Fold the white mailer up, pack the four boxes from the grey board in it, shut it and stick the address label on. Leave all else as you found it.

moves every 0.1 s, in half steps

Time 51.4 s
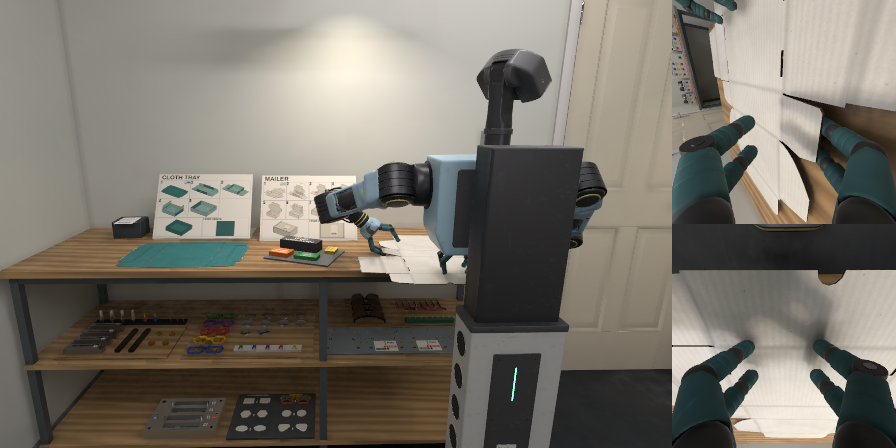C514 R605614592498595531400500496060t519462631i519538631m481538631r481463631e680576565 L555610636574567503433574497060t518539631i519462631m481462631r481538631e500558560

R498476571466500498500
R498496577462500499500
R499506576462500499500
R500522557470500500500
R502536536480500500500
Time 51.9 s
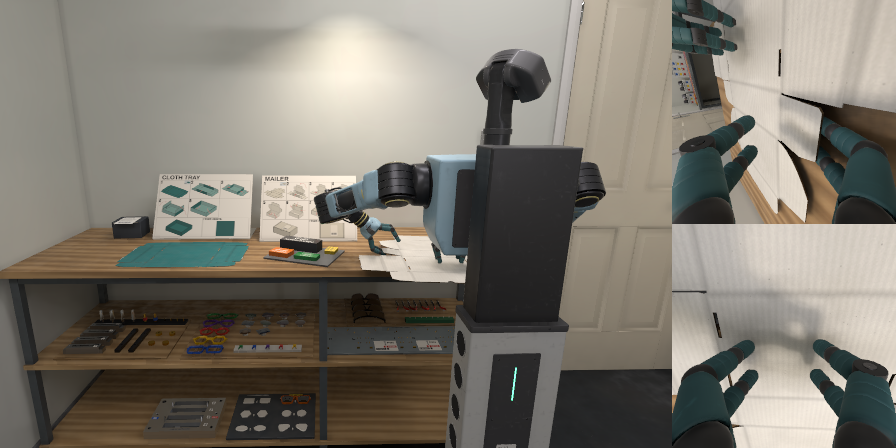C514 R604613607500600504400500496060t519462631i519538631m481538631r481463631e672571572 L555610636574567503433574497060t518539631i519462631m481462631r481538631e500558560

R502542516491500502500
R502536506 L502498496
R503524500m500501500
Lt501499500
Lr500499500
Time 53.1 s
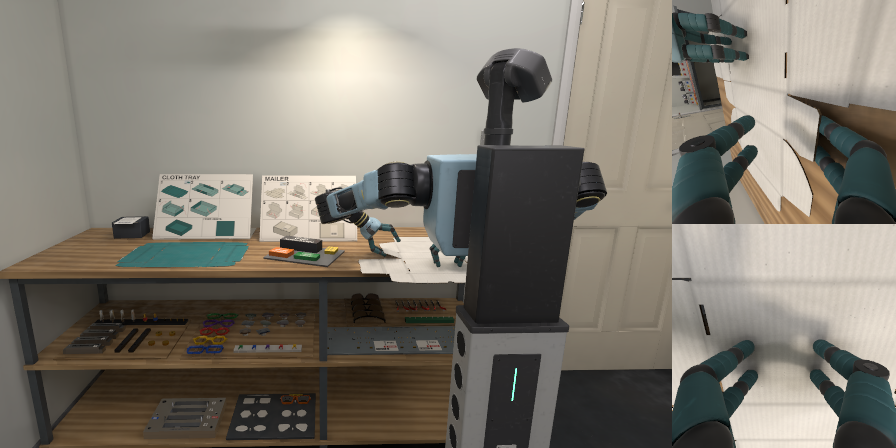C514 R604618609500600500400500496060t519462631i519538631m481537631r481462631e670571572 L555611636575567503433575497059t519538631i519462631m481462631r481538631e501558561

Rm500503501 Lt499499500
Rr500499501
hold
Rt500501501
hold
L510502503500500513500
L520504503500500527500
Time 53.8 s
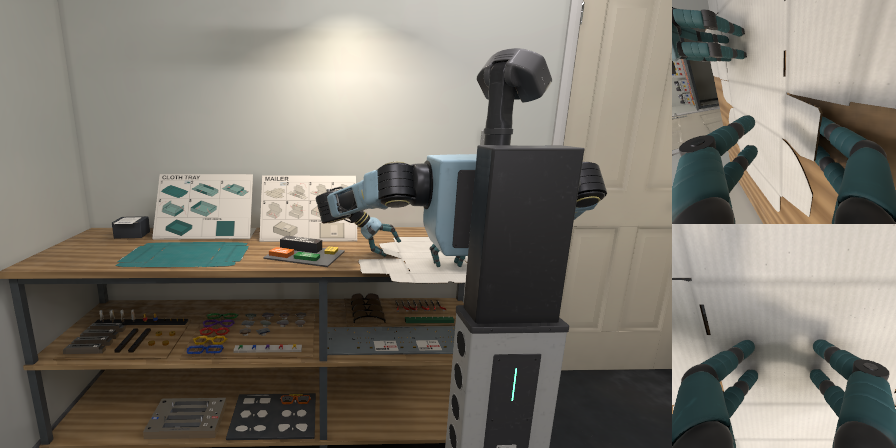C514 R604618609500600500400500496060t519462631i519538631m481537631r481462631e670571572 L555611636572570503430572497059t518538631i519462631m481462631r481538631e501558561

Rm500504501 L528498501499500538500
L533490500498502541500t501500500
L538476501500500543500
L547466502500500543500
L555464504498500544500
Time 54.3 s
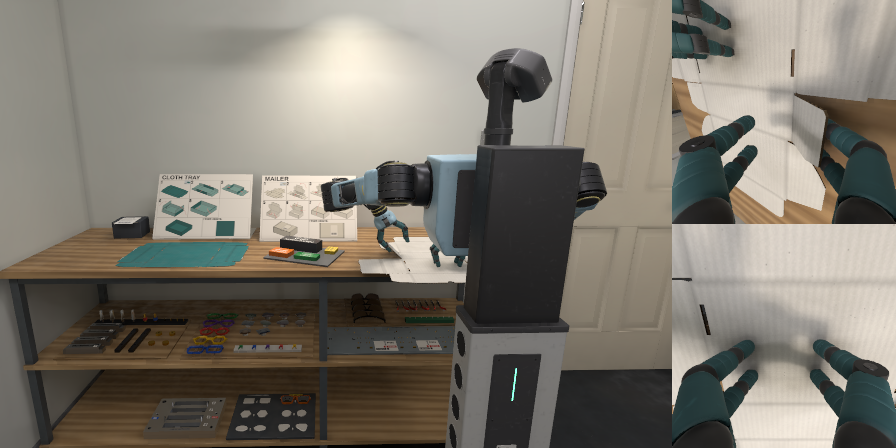C514 R604618609500600500400500496060t519462631i519538631m481537631r481462631e670571572 L563607637546589502411546497060t519538631i519462631m481462631r481538631e504550566

L564468502498500544500
Ri500500501 L575480504499500538500
Rm500505500 L585494504500500530500e582472539
L590514503500500523500
Rr500498500 L584534502500500517500t499499500
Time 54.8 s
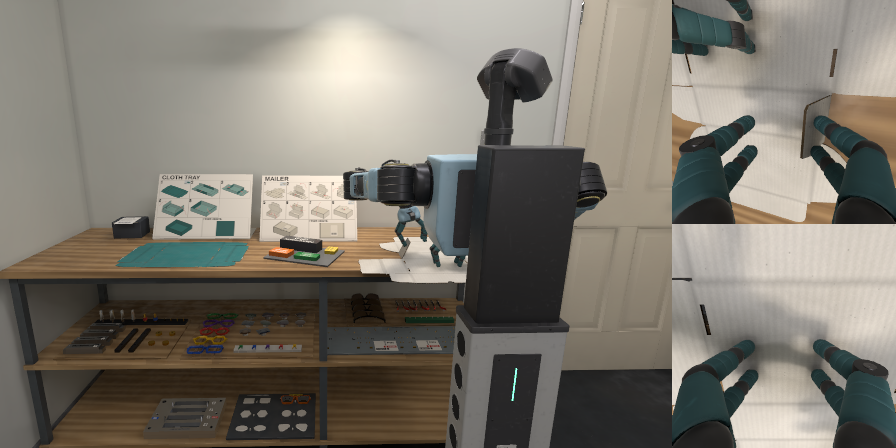C514 R604618609500600500400500496060t519462631i519538631m481540631r481462631e670571572 L579606637523597501403523496060t519538631i519462631m481462631r481539631e520544576

L568548501501500512500
L548552501500500507500r500499499
Rm500501500 L530544500501500504500t500499500
Rm500499500 L516532501
L506502501
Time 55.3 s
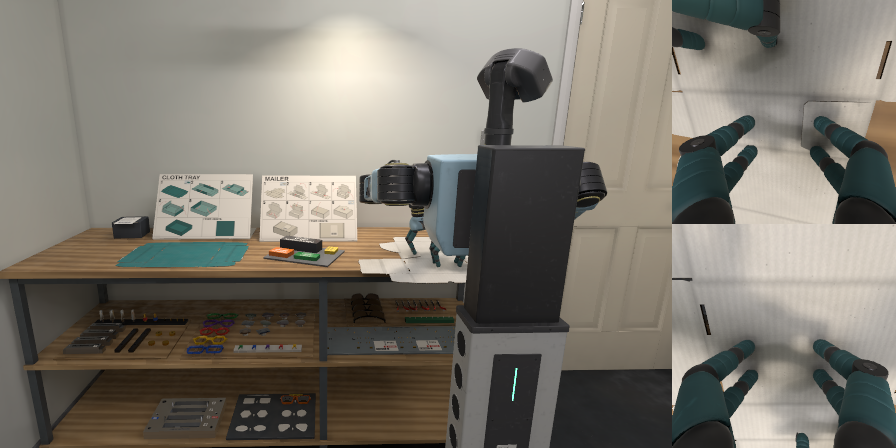C514 R604618609500600500400500496060t519462631i519538631m481541631r481462631e670571572 L588614638517599501402517496060t518539631i519462631m481462631r481538630e533547578

Rt500500501m500498500 L497474500
Rt500500501 L492434499501500494500r500501501
Rt500499500m500497500 L482398496501500492500e450454500
Rt500499500r500498500 L471386482500500487500
Rt500500499m500496500 L458388467498500484500
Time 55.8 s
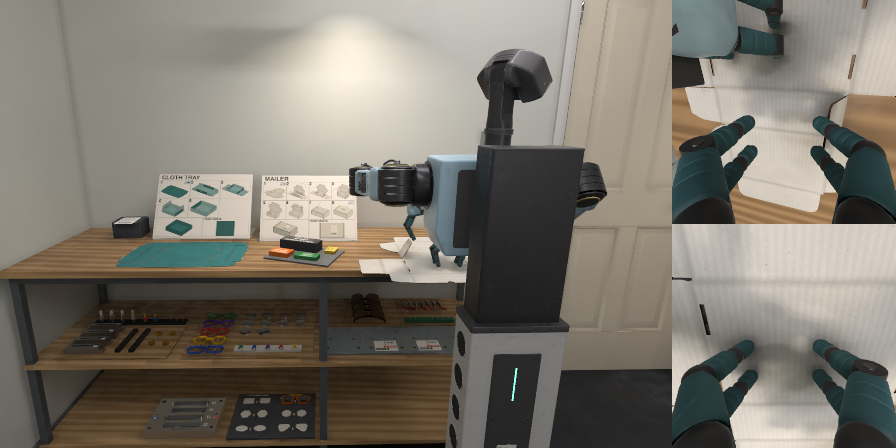C514 R604618609500600500400500496060t519462631i519538631m481540631r481462631e670571572 L585597636522597502403522497059t518537631i519462631m481462631r481539631e525541577

Rt500500501 L442412443497500480500t500501500
Rt500500501m500496500r500498501 L425440424498500477500
L416466408499502476500
L413480400498502474500e372508409
Ri500501500 L416492398496502475500e380506393
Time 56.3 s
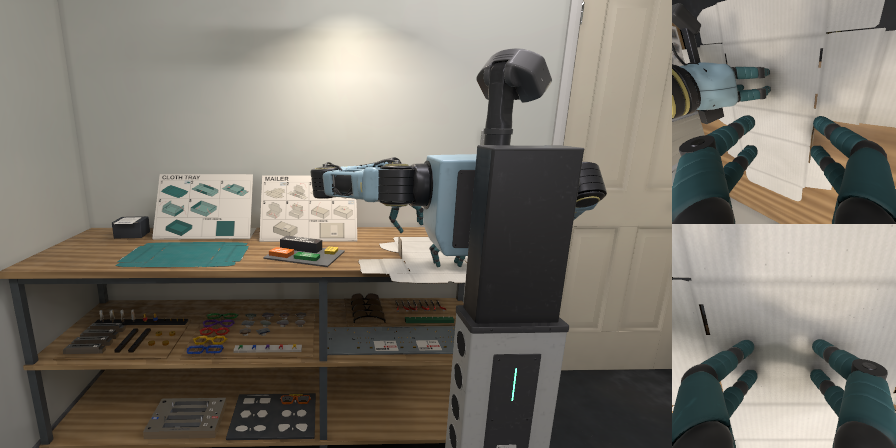C514 R604618609500600500400500495060t519461631i519537631m481538631r481461631e670571572 L568585617539592503408539497060t518538631i519462631m481462631r481539631e497539563

R504522499t500501500 L419504396496500475500e397506385
L428522394496500475500e411508377
L437538392496502475500e423504370
L444552392496502475500
L448560394498502474500
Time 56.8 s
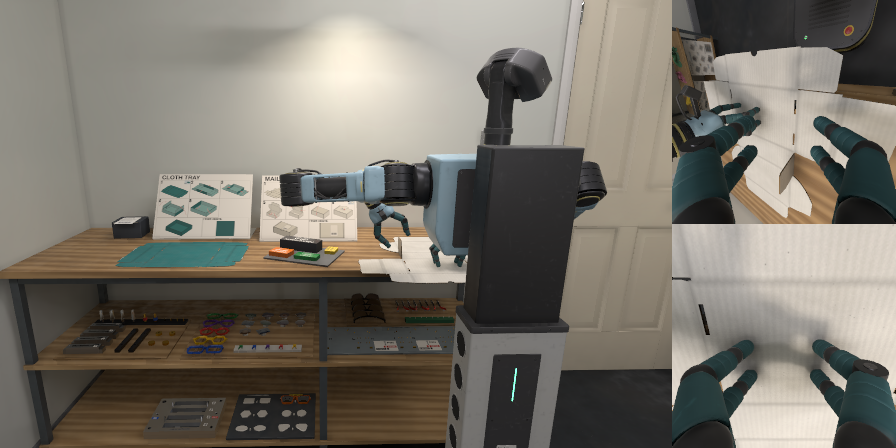C514 R604618609500600500400500495060t519461631i519537631m481538631r481461631e670571572 L554592593556583503417556497060t518538631i519462631m481462631r481539631e477540535

Rr500499501 L455570399498502477500
Rm500499501 L461580407499500478500
Rt500502501i500502501 L476598431498500484500
L492612459497500490500
Rt500502500 L512604483
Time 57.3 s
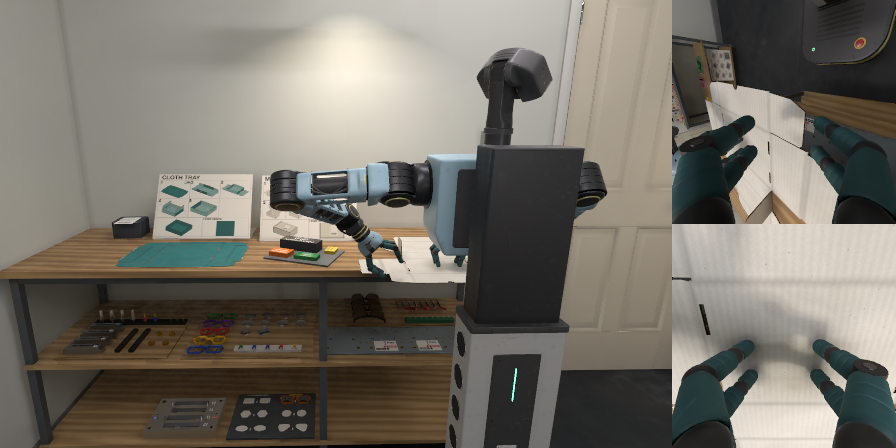C514 R604617609500600500400500495060t519462631i519538631m481538631r481462631e670571572 L548613577567574503426567497060t518538631i519462631m481462631r481539631e473538518

Ri500502500 L532580496
Rm500499500r500499500 L550544500
L564514502
L558482501501500504500
L544458502502500509500
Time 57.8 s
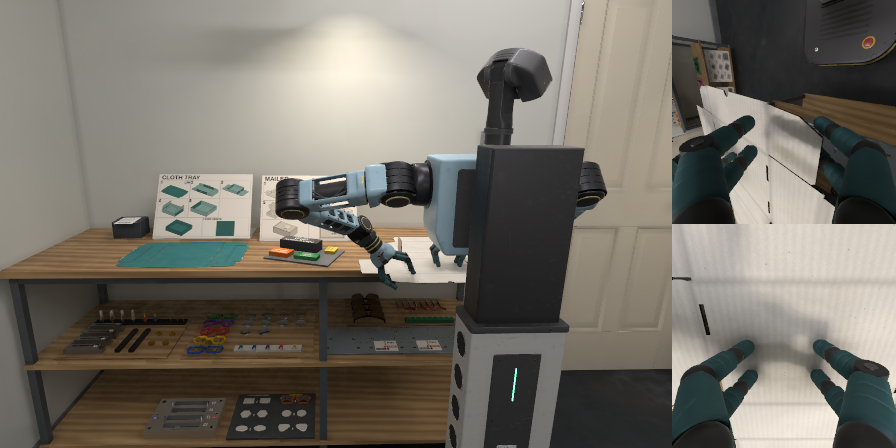C514 R604618609500600500400500495060t519462631i519538631m481538631r481462631e670571572 L559618577566575502425566497060t518538631i519462631m481462631r481539631e475545525

L528444501500500520500
L523444500500500530500e506486528
L528450501499500538500r500499500
L540454503498500541500
L554462505498500544500
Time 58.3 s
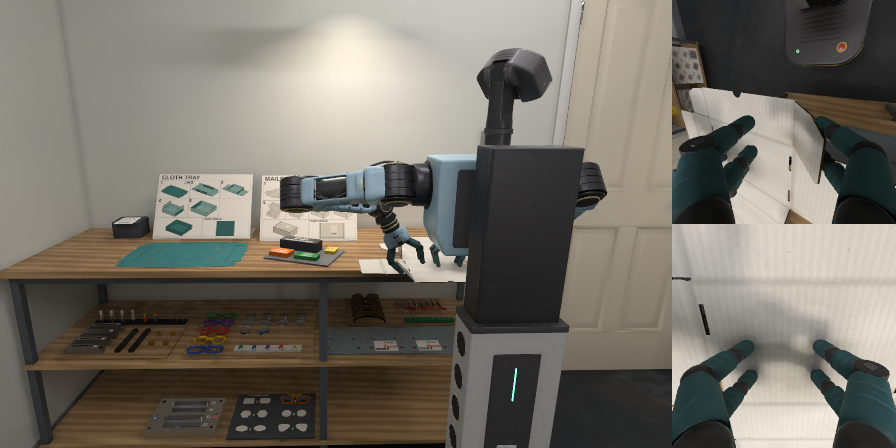C514 R604618609500600500400500495060t519462631i519538631m481538631r481462631e670571572 L565607577546589501411546497060t518539631i519462631m481462631r481539631e477544533

Rt499502501i500503501 L564470505500500543500r500498499
L574482505500500537500t500499500
L584494505502500529500
L587514502501500522500r500498500
Rt500502501 L584534502499500516500r500498500e592522579
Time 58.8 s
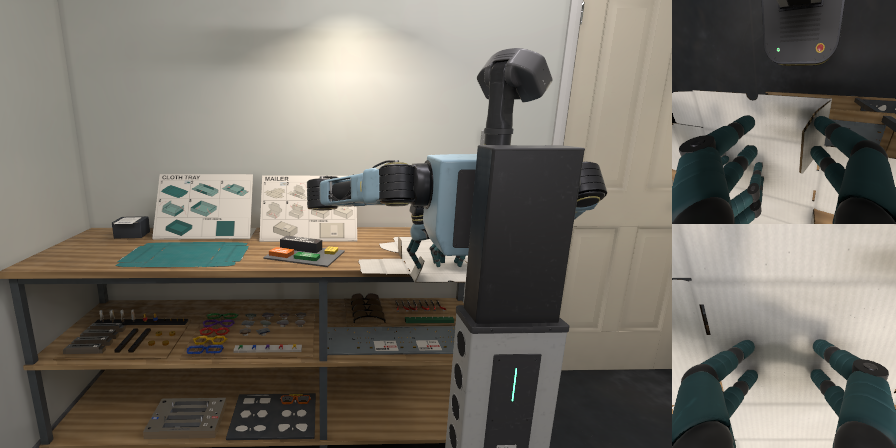C514 R604618609500600500400500496060t519462631i519538631m481538631r481462631e670571572 L582606578522597501403522497061t518539631i519462631m481462631r481538631e493548558

L568548501498500511500t500498500
Rr500499501 L548552501500500507500
L528544501501500504500
L514530499
Rt499502500 L504500499
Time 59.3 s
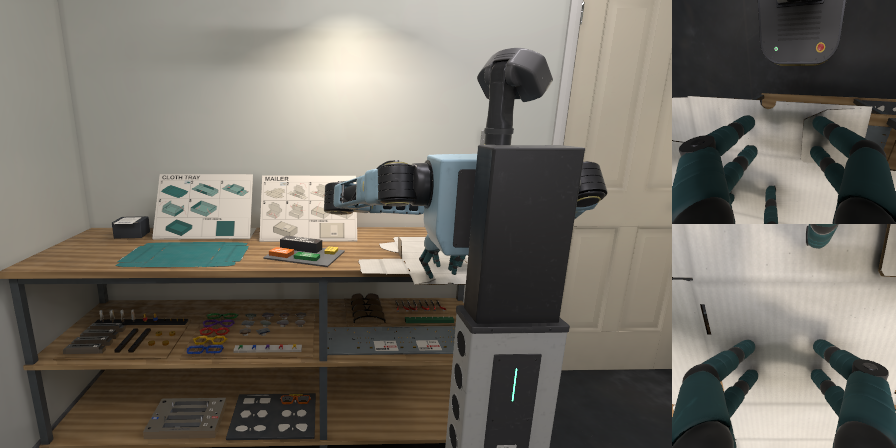C514 R604617609500600500400500495060t519462632i519538631m481538631r481462631e670571572 L590615578517599501402517496059t518537631i519462631m481462631r481538630e506553566

L498470501r500499501
L491430504501500494500t500501500
L480398507500500490500
Rt500501500m500498500r500498500 L462388509499500486500
Ri500502500 L437394510498500481500r500501500
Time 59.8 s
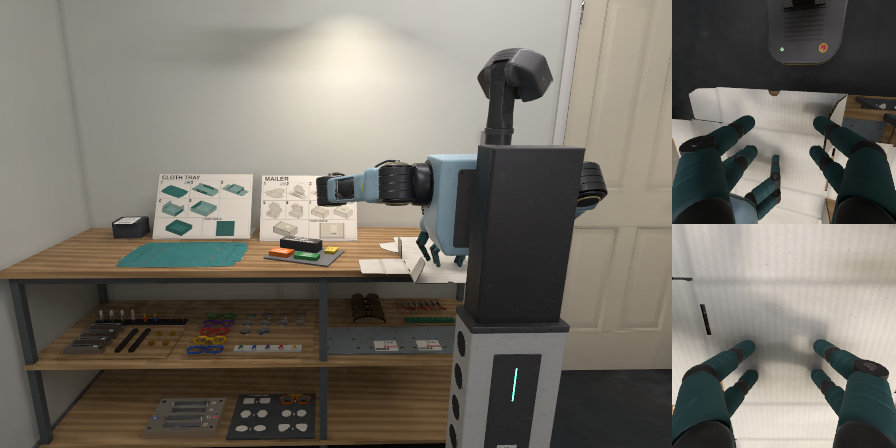C514 R604618609500600500400500495060t518463631i519539631m481539631r481463631e670571572 L587599579522598501403522496060t518538631i519462631m481462631r481537631e500546564

L408424507500500477500r500501500
Rm500497500 L384456502500502473500
L367482499500502473500
Ri500502501 L363496500498500471500
Ri500502501 L367514499498500471500
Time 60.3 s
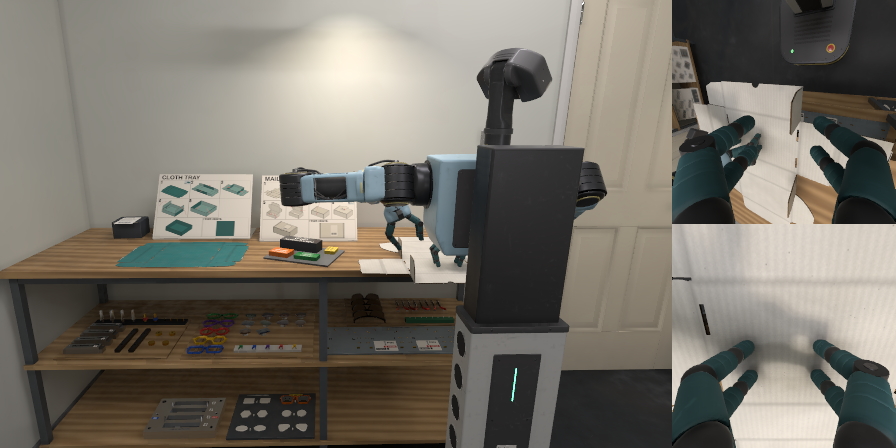C514 R604618609500600500400500495060t518462631i519538631m481538631r481462631e670571572 L562588579541591502409541497060t518538631i519462631m481462631r481538631e477540535

L373534500499500468500
L388564501500500467500
L406590501502498469500
L434612502500498477500
L461624502500500487500
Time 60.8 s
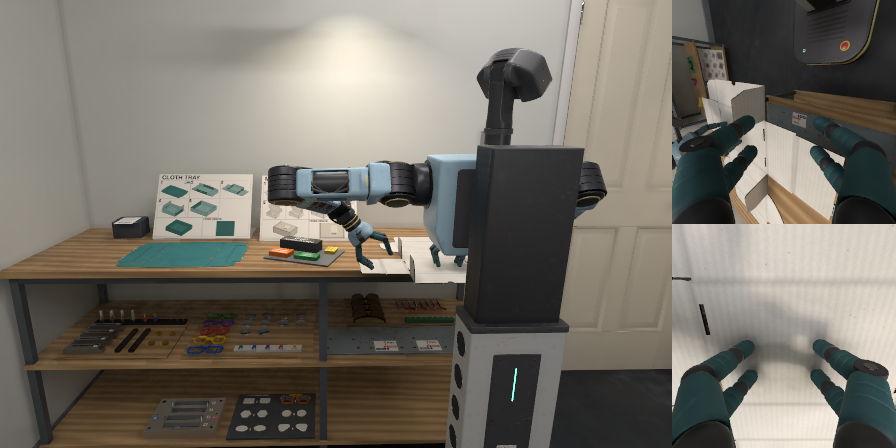C514 R604618609500600500400500495060t518462631i519538631m481538631r481462631e670571572 L538606578564577502423564497060t518538631i519462631m481462631r481538631e472534513

Rm500498501 L483612500
Rr500499501 L494586502
L501550532
L504520569
L507484570e509516546
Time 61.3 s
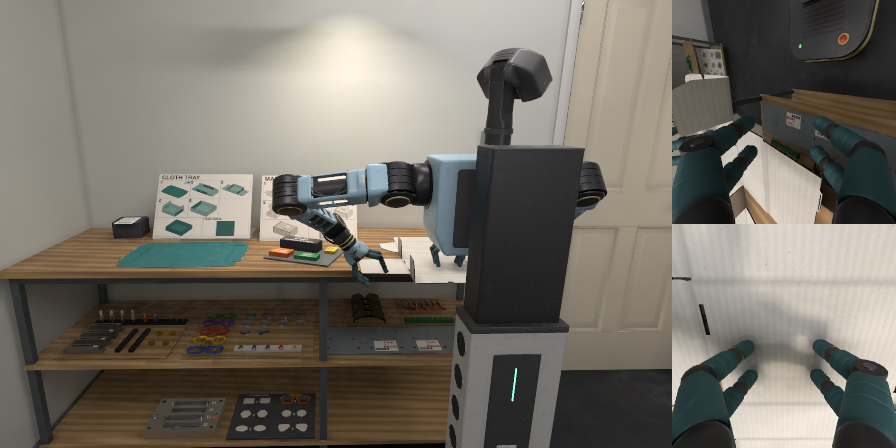C514 R604618609500600500400500495060t518462631i519538631m481538631r481462631e670571572 L536620585565576502424565497060t518538631i519462631m481462631r481538631e473542521

Rm500498500 L510454543
Rt500502501 L515422516501498512500
L521406504500498523500
L520424503500500523500
Ri500503500 L513460500
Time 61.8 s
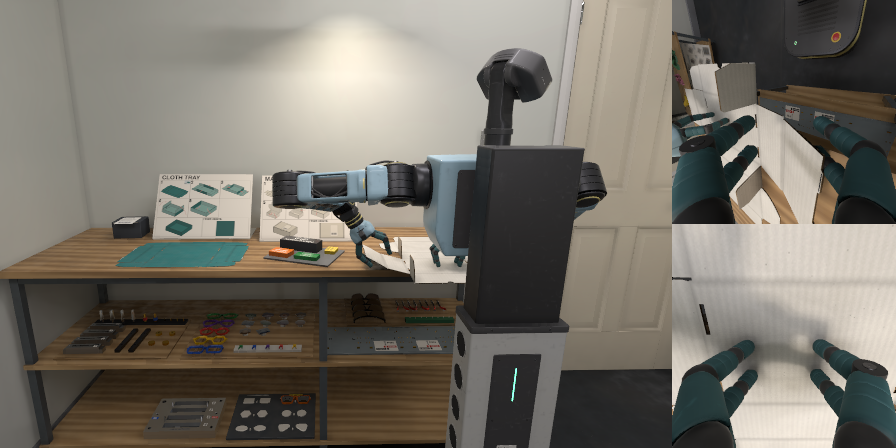C514 R604617609500600500400500495060t518462631i519538631m481538631r481462631e670571572 L539604588556583502417556497060t518538631i519462631m481462631r481539631e473539523

hold
L503498500
Rt500502500 L501498502500500500500r500499499
Rm500499500 L504496502
L524468502500500510500
L550430503498500521500
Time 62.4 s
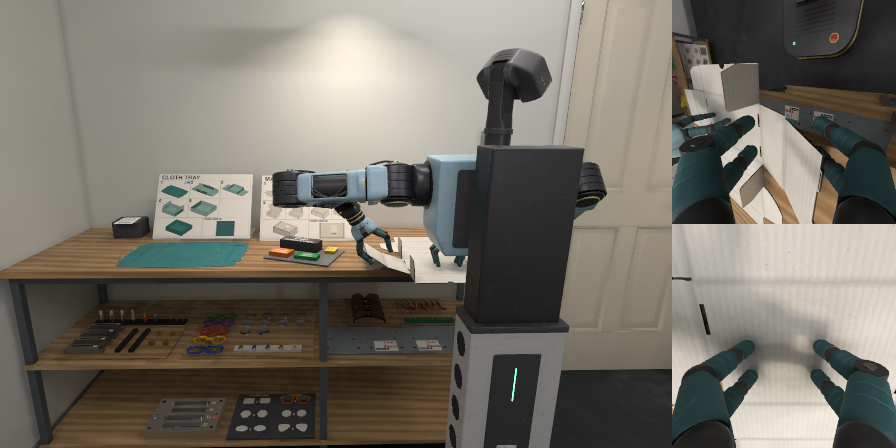C514 R604618609500600500400500495060t518462631i519538631m481538631r481462631e670571572 L540602588554584502416554497060t518538631i519462631m481462631r481539631e473538523

L578410504500500530500r500498500
L598412504500500533500
L612428503500500533500e552494623
L622446503500500533500e571486639
Rr500499500 L631466505501500532500
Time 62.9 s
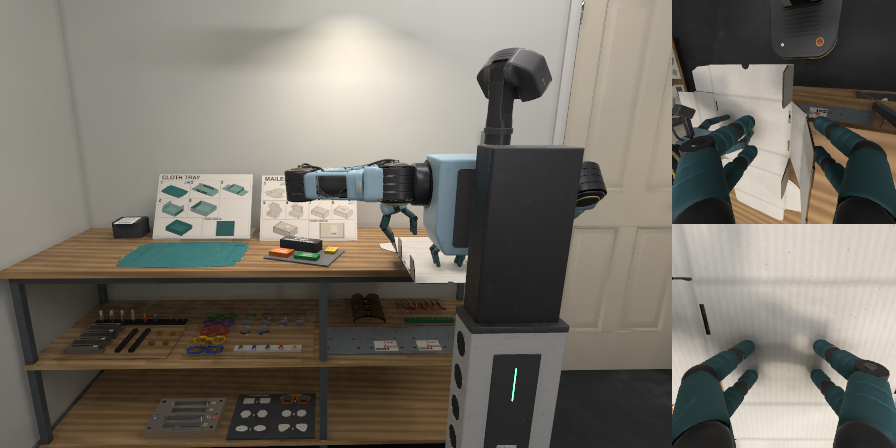C514 R604618609500600500400500495060t518462631i519538631m481538631r481462631e670571572 L561585589532595501405532496060t518538631i519462631m481462631r481539631e481537545

L631484505500500530500
Ri500503501 L597476503500500523500r500497501
L548458501
L497444500501500504500
L466444498501500504500
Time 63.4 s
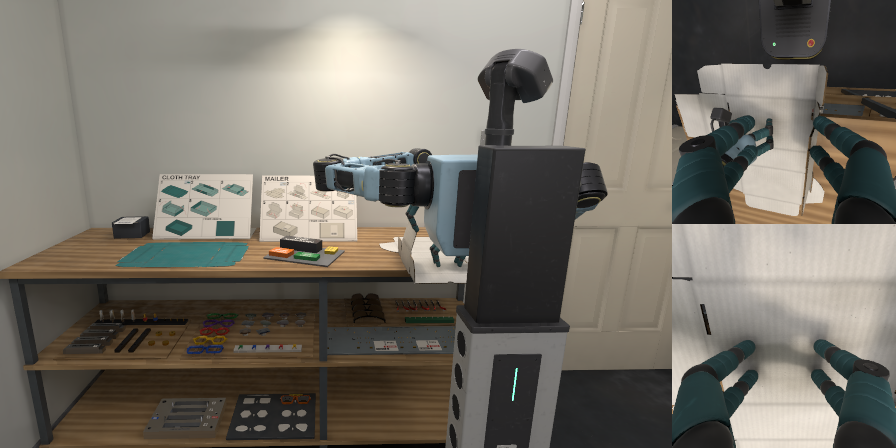C514 R604618609500600500400500495060t519463631i519539631m481539631r481463631e670571572 L578577590516599501401516496060t518538631i519462631m481462631r481538632e498533564

L466462498499500506500r500498500
Rm500498501 L481482502r500500499
Rt500501501 L494496502r500501499
Ri500502501 Lr500502500
hold
